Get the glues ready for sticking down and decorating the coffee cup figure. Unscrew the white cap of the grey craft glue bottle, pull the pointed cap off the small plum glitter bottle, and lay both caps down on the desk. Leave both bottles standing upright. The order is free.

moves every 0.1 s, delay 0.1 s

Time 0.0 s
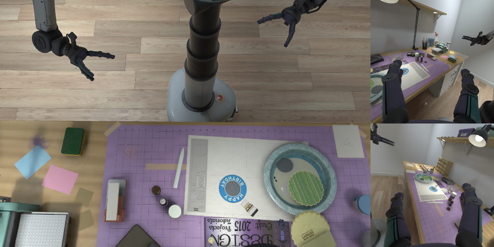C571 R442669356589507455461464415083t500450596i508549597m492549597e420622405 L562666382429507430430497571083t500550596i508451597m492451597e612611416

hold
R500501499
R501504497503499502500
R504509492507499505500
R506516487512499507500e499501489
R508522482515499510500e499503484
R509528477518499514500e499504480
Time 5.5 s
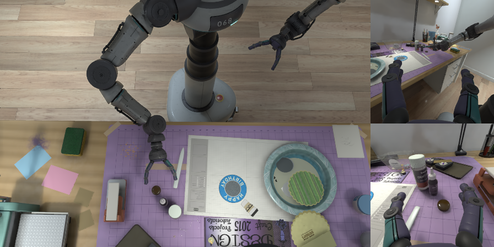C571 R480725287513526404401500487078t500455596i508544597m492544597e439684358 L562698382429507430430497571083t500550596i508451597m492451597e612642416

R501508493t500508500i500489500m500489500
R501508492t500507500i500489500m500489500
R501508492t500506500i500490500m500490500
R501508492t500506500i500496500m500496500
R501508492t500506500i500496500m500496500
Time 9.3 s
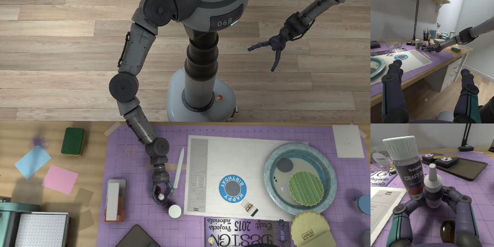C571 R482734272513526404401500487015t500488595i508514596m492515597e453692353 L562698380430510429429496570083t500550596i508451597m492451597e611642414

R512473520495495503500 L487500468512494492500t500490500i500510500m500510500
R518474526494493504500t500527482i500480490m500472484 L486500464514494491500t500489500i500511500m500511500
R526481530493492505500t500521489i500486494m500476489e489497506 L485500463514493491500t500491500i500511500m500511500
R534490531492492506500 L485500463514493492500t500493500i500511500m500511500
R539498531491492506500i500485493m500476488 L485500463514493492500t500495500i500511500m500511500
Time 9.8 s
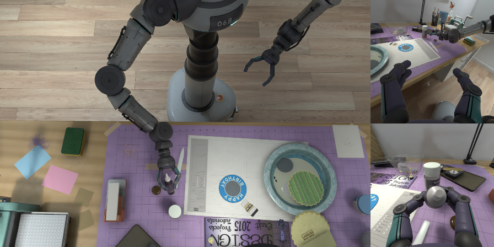C571 R490722283521519404403492478013t500489594i508511596m492516597e444687355 L555699362441535428421492561059t500536596i508465597m492465597e598632405

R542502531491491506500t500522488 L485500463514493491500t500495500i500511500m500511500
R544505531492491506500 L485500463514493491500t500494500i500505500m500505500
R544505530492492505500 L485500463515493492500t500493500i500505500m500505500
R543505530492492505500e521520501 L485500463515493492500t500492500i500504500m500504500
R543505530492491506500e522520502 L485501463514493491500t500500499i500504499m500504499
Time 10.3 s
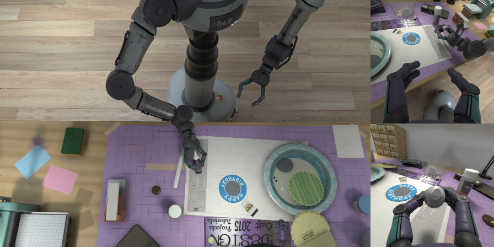C571 R513723299534507406409477466014t500488595i508511596m492515597e451694354 L547699343457562434413490548040t500528596i508477597m492477597e580626397

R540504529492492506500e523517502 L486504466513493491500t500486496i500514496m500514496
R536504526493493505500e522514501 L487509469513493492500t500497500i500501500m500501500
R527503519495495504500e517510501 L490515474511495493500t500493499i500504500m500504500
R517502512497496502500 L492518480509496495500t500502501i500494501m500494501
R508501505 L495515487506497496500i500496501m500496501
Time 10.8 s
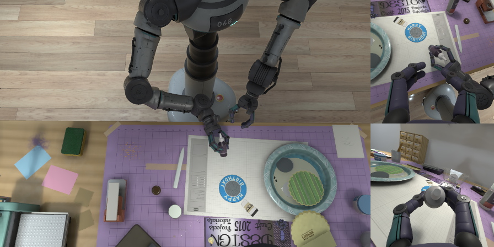C571 R532725313545499411417464458014t500488595i508511596m492515597e463702355 L540703325474581448407493535023t500519595i508484596m492484596e568634388

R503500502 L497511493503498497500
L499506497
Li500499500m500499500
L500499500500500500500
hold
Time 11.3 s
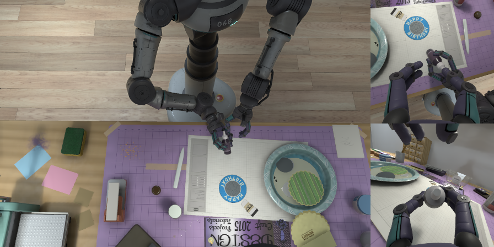C571 R535725315547498412418463457014t500488595i508511596m492515597e464703355 L539709322479585452405495532028t500520596i508481597m492481597e564641385

hold
R499500499502501501500 L501498502
R498500497505501501500 L503496504
R497501495509502501500 L506493506
R496502494512503502500 L507490508
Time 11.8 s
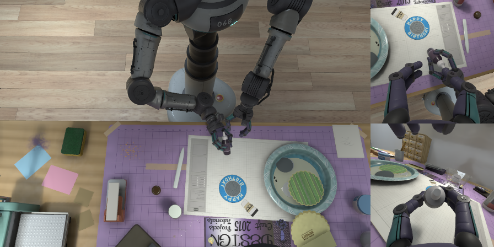C571 R534726314546501411418464456014t500488595i508511596m492515597e464702355 L539708322479585452405495532028t500520596i508480597m492480597e565639385

R495503492515504503500 L508488509
R494503491517504503500 L508488509
R494503491517505502500 L506491507
R494503491517505502500i500486494m500476487 L504494505
R494503491517504503500
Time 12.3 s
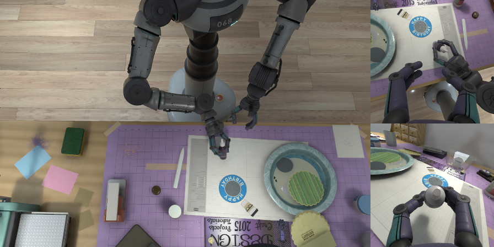C571 R531728310539527412416473454014t500488595i508511596m492515597e462698352 L543702326479585452405495532028t500520596i508480597m492480597e568633389

R494503491517504503500
R494503491518504503500
R494503490518505502500e502492495
R494503490517505502500
R495504491517504503500
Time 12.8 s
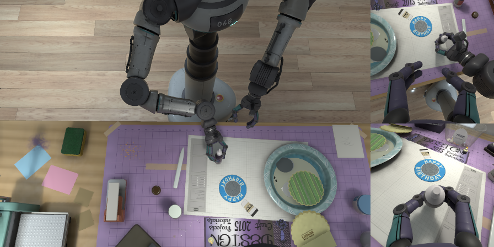C571 R528730305530556423413484454014t500488595i508511596m492515596e462693349 L543702327479585452405495532028t500520596i508480597m492480597e568632389

R496504492515503502500
R496505494512503501500
R497507496508502501500
R499507498504501501500
R500506500
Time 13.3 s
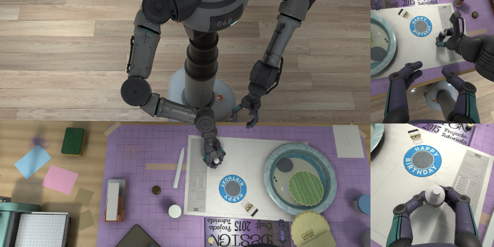C571 R526733301524574437411492456014t500488595i508511596m492515596e464689346 L543702327479585452405495532028t500520596i508480597m492480597e568632389

R500505501t500517492i500489496m500481491
Rt500506498i500496499m500493498
Rt500499500i500501500m500500501
Rm500501500
Rt500499500i500501500
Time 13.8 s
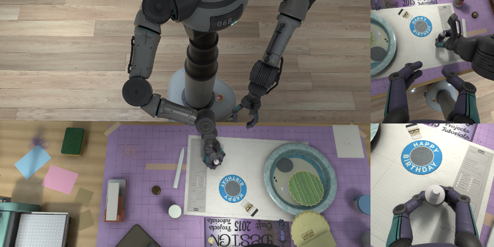C571 R526735301524575438411492456016t500487595i508512596m492516597e465690347 L543702327479585452405495532028t500520596i508480597m492480597e568632389

hold
Rt500498500i500503500m500502500
Rt500492500i500508500m500507500
Rt500488500i500510500m500509500
Rt500491500i500509500m500507500
Rm500503500
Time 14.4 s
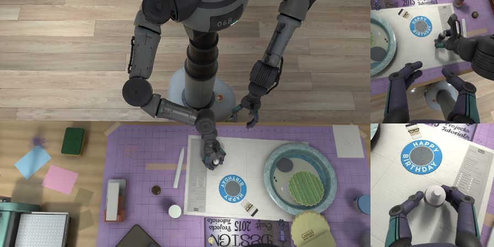C571 R526735301524575438411492456030t500479596i508519596m492522597e465690347 L543702327479585452405495532028t500520596i508480597m492480597e568632389

hold
hold
R499499500498500499500
R499499500496500498500t500500501
R499500501493500496500
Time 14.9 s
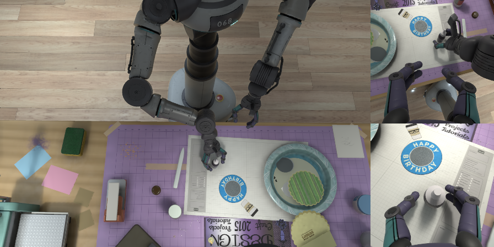C571 R526735301524574437411492456039t500475595i508524596m492525597e464690347 L543702327479585452405495532028t500520596i508480597m492480597e568632389

R499501502490500493500
R499500502487500492500
R499500502485500491500
R499500503485500490500e493515512
R499500503485500490500
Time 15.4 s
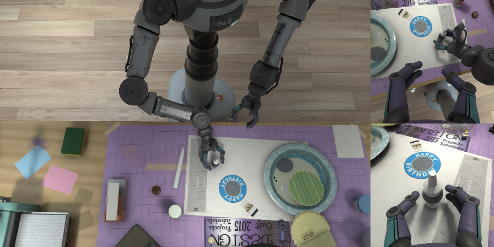C571 R525735302532557424410494458039t500475596i508524596m492525597e461694350 L543702327479585452405495532028t500520596i508480597m492480597e568632389

R498500502485500491500
R499500502485500491500
R499500502486500492500
R499500502487500493500
R499500501490500495500
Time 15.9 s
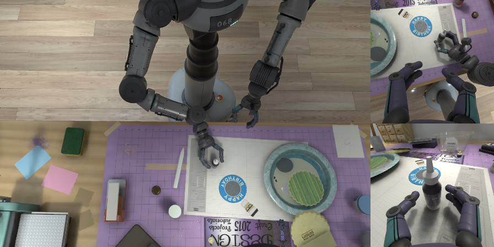C571 R525735303539529413409499459039t500475596i508524596m492525597e459701356 L543702327479585452405495532028t500520596i508480597m492480597e568632389

R500500501494499497500
R500499500497499498500
hold
hold
hold
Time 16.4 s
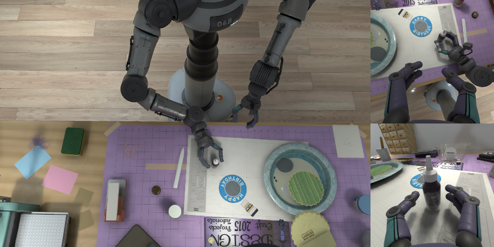C571 R524735303541517411409500458039t500475596i508524596m492525597e459703358 L543702327479585452405495532028t500520596i508480597m492480597e568632389

Rt500504500i500497501m500497500
Rt500505500i500495501m500495500
Rt500505499m500495500
Rt500506500i500495500m500495500
Rt500506500i500494500m500495500
Ri500494500m500495500
Rt500505500i500494500m500495500
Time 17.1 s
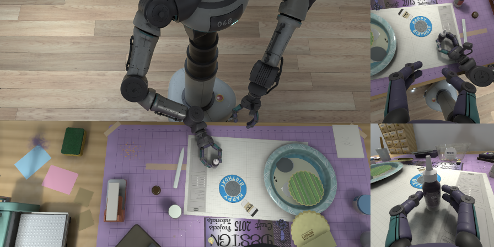C571 R524735303541517411409500458025t500482596i508518597m492519597e459703358 L543702327479585452405495532028t500520596i508480597m492480597e568632389

Ri500496500m500495500
Rt500501499i500499499m500495500
Rt500508497i500493497m500495498
Rt500522489i500482493m500485494
Rt500532478i500474486m500476487
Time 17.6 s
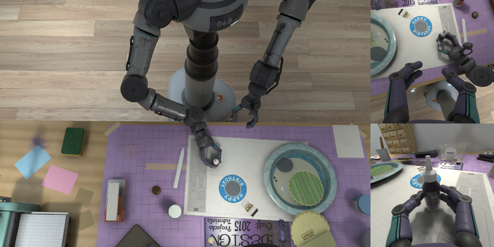C571 R524735303541517411409500458020t500484596i508515597m492515597e459703358 L543702327479585452405495532028t500520596i508480597m492480597e568632389

Rt500533475i500472484m500473485
hold
Rt500531477i500471484
hold
hold
R500497501
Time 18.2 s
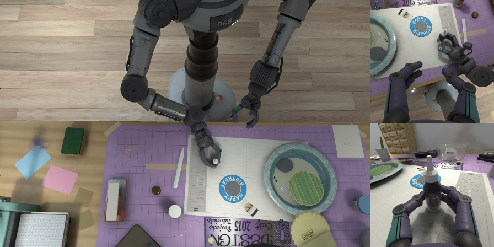C571 R524735303541517411409500458016t500487595i508515597m492515596e459703358 L543702327479585452405495532028t500520596i508480597m492480597e568632389

R501494501499500501500
R503490503496500502500
R505487506493499503500e500502502
R508487510490497505500
R511489514487496507500
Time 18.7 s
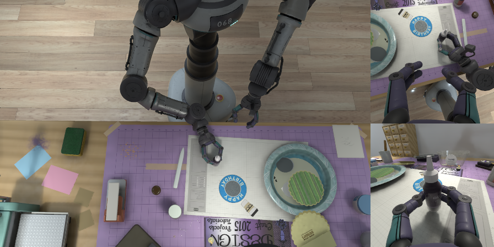C571 R526730305542512410410493457016t500487595i508515597m492515596e459703358 L543702327479585452405495532028t500520596i508480597m492480597e568632389

R513491515485497508500 L499501499
R514493516484497507500 L497504497
R514494516485496507500 L493510493
R512495514487497507500 L490514490500499499500
R509497510491498505500 L490514489
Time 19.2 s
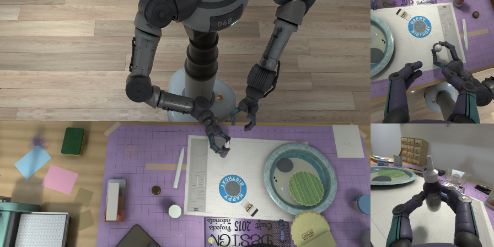C571 R533726313547494412415470456016t500487595i508515597m492515596e462705359 L541705325480585452405495532028t500520596i508480597m492480597e567635388

R505498506494498503500 L492511491
R503499503t500530478m500472484 L496506496
L498502499
hold
hold
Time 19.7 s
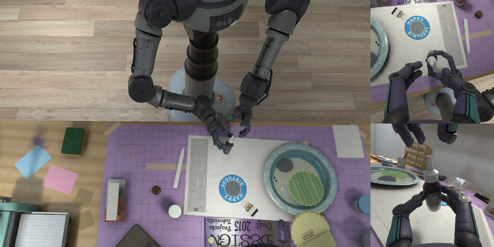C571 R535725315549490414417463457016t500487595i508515597m492515596e464706359 L538709322481586452405496531028t500520596i508480597m492480597e563640385

L500502499
L500505497499500500500
L498510495
L497513494
L497514494
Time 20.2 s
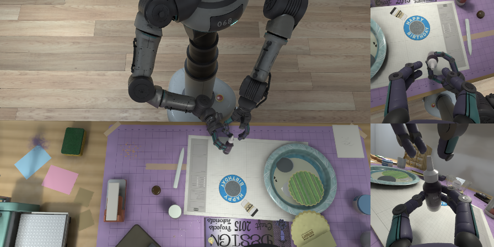C571 R535725315549490414417463457016t500487595i508515597m492515596e464706359 L538712320481585451405496531028t500520596i508480597m492480597e563643384

L498512494
L499508496
L499505498
hold
hold
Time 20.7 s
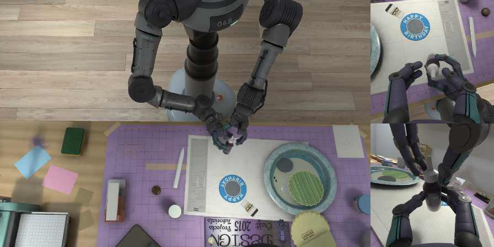C571 R535725315549490414417463457016t500487595i508515597m492515596e464706359 L537717318481585451405496531028t500520596i508480597m492480597e561649382

hold
Lt500497500i500504500m500504500
Lt500496500i500505500m500505500
Lt500496500i500505500m500505500
Lt500496500i500505500m500505500
L500500500t500496500i500505500m500505500
Lt500496500i500505500m500505500
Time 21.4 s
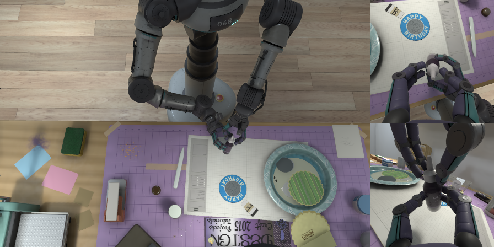C571 R535725315549490414417463457016t500487595i508515597m492515596e464706359 L537717318481585451405496531019t500516596i508485597m492485597e561649382

Lt500496500i500505500m500505500
Lt500501500i500505500m500505500
Li500506500m500506500
Lt500493498i500505498m500505498
Rt500530479m500472483 Lt500477489i500514493m500514493
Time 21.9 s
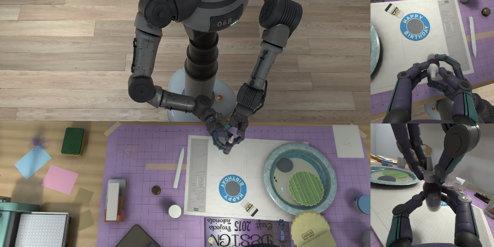C571 R535725315549490414417463457016t500487595i508515597m492515596e464706359 L537717318481585451405496531013t500515596i508491597m492491597e561649382

Lt500468477i500522485m500522485
L500499500t500468474i500525483m500525483
L501498501i500526482m500526482
L501496502
L501494502t500470476
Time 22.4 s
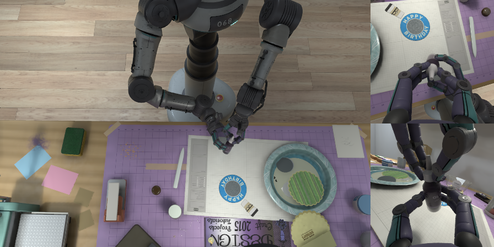C571 R535725315549490414417463457016t500487595i508514597m492514596e464706359 L537717318481585451405496531007t500511595i508492597m492492597e561649382

L501492503
Rt500531476i500472484m500474485 L502491504
L502490505
L502489506
L502489506
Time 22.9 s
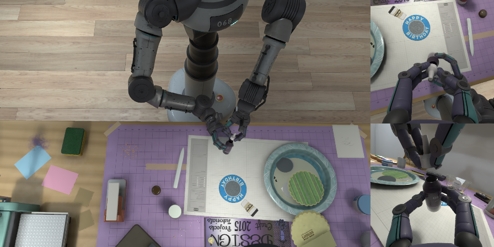C571 R535725315549490414417463457016t500487595i508514597m492514596e464706359 L538713319481585451405496531007t500510595i508492597m492492596e562644383

L502492504
L501495502
hold
L500499501
hold
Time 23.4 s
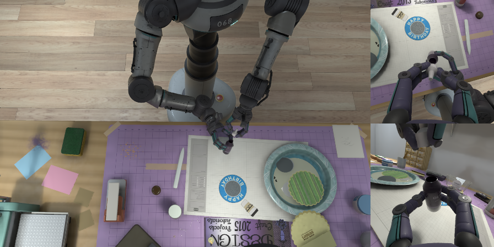C571 R535725315549490414417463457016t500487595i508514597m492514596e464706359 L539709321481585451405496531007t500510595i508492597m492492596e563641385

hold
R494499497501501499500
R486498492502503498500
R475497485504505497500e484494500
R466496479506506496500e478490500 Lt500471477i500527481
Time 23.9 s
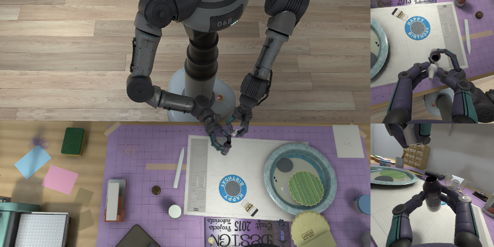C571 R532725313548490413416465458016t500487595i508514597m492514596e462705359 L539709321481585451405496531007t500510595i508492597m492492596e563640385

R459495475508507495500e475485499
R455495472508508495500e475482499
R454494472508509495500e476482500 L502504503500500499500
R454494472508509494500 L504509506501500499500
R454495472508508494500 L508517510502499499500
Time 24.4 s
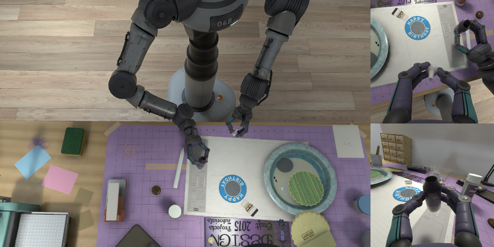C571 R511723300535499406409477466016t500487595i508514597m492514596e450698359 L539710322481585451405497531007t500510595i508492597m492492596e563640385

R454495471508508495500 L512524514502499498500
R455496471508508495500 L514529517502500498500
R457500471508508495500 L515531518503500498500
R463508470507508495500 L515531519503499497500
R470517471507508495500e509508497 L514530518503499497500
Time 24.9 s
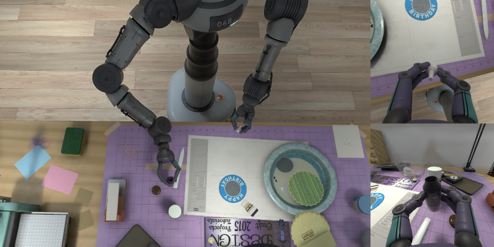C571 R486721284521511403403491478016t500487595i508514597m492514596e442688358 L545723329484588455405498530007t500510595i508492597m492492596e563643384

R479523474506506496500 L512528515
R487526479504504497500 L510524511502500499500
R493521487502502499500 L506518506
R497515495501501500500 L502513502
R499509499 L500508501
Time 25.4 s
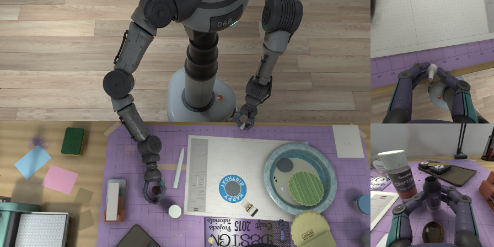C571 R476732272513518403401499487016t500487595i508514597m492514596e450694356 L551737336487590458404500530007t500510595i508492597m492492596e562650382

R500505500t500530477m500474486 L500504500t500476485i500522487m500521488
R500502500t500524485i500479490m500480491 Lt500491497i500508497m500508497
Rt500507497i500494498m500495498 L500500500t500501500i500500501m500500501
Rt500492501i500506500m500506500 L500500500i500499500m500499500
Rt500490501i500507500m500507500 Lt500500499
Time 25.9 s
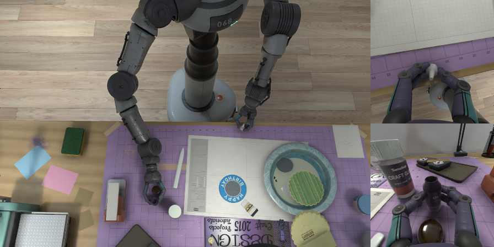C571 R476735272513519403401499487017t500486595i508515597m492515596e452696356 L551739336487590458404500530010t500512596i508491597m492491597e562652381

R500500500t500490501i500507500m500508500 Lt500499499i500499499m500499499
Rt500494500m500504500 Lt500501499i500497499m500497499
Rt500499500i500502500 Lt500506500i500491499m500491499
Lt500508501i500490500m500490500
Ri500499500 Lt500506501i500494500m500493500
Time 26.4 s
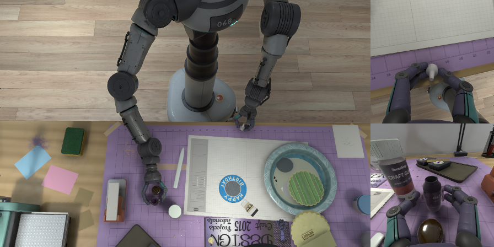C571 R476735272513519403401499487035t500476596i508522597m492522596e452696356 L551739336487590458404500530016t500515595i508487597m492488596e562652381

Lt500502501m500498501
Lt500499500
hold
Lt500499500
hold
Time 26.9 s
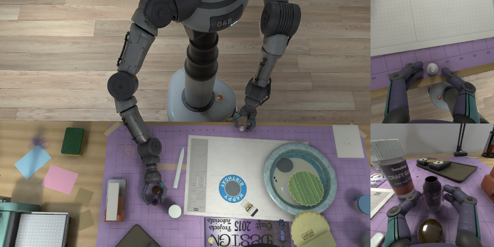C571 R476735272513519403401499487033t500477596i508522597m492522596e452696356 L551739336487590458404500530027t500519596i508481597m492481597e562652381

hold
R500499503 L500498501
R499498506 L500494502
R499496511 L500489502
R498493514t500498500i500502500m500502500 L500485503t500502500i500499500m500498500
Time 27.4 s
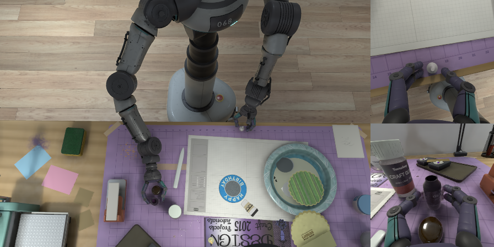C571 R476735273513519403401499487033t500477596i508522597m492522596e451696356 L551738336487590458405500530026t500519596i508481597m492482597e562651381

R499489516500501500500t500495500i500506500m500505500 L500479502500502499500t500505500i500495500m500494500
R500485517500502499500t500491500i500509500m500508500 L498473500499504498500t500509500i500492500m500491500
R505483514500503499500t500491500i500509500m500509500 L495468496498507498500t500510500i500490500m500489500
R512483509500503500500 L492464493498509497500t500508500i500492500
R521485504501504500500 L490461490498511497500
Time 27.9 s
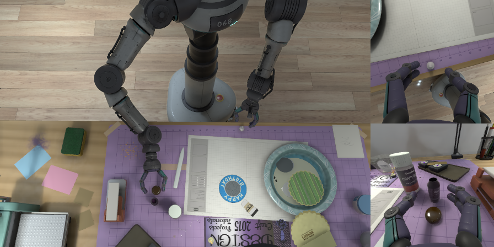C571 R476729280510518402401500490047t500470596i508529597m492529597e442690359 L550726336487590458406503535040t500526596i508475597m492474597e563641384

R527489501501504500500 L489460489498512497500
R529491499500503500500e516510494 L489459489498512496500e506484509
R526493498500503500500 L490460489498512496500e504486508
R519496498 L490463490499511497500
R513497499500501500500 L491468491499510497500
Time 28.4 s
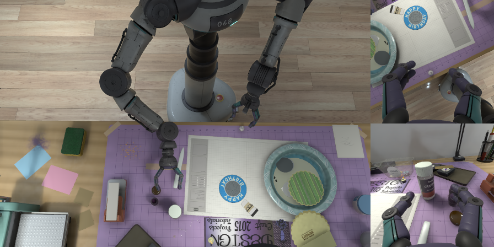C571 R487724281505519402400500495054t500467596i508532597m492532596e448693356 L545707331484589457415510552050t500531596i508470597m492470597e567632389

R506499500 L494476494499508498500
R502499500 L496485496499505499500
L498492498
hold
hold
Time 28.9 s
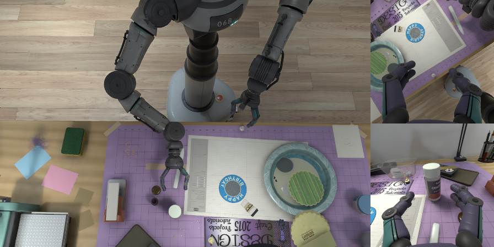C571 R492723281503520402400500497054t500467596i508532597m492532596e450693355 L541694327482589458424514563050t500531596i508470597m492470597e568630391

hold
R500502498 L500500500499506497500
R500506494 L500500500497512494500
R500510489 L501500500495520490500
R500514485499501500500 L500500501494528487500
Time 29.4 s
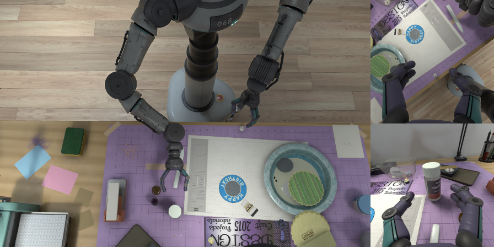C571 R492724279503519402400500497054t500467596i508532597m492532596e451694355 L541694327482589458430518569050t500531596i508470597m492470597e568630391

R500515482 L500500501493537483500
R500515481 L500500500492542480500
R500512482 L500500500491544479500
R501509483 L500500500490545479500e513509498
R501506485 L500500500490546479500
